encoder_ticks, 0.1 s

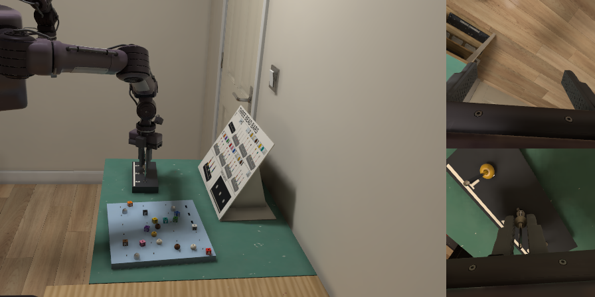R joints 87 13 -117 71 -62 6 -63, 531 -77 67, 0 0 -100, 54 -84 0, 15. L joints 3 121 0 127 -72 27 131, 351 374 320, 0 0 -100, 0 100 0, 110. Torso joints 808. Base. Camera -267 -1477 764, 59 72 -36, 79 -61 8
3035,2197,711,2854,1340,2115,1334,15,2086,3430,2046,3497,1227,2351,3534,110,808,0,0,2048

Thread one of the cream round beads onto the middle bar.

3014,2188,703,2830,1358,2108,1325,0,2087,3430,2046,3497,1226,2351,3534,110,808,0,0,2048
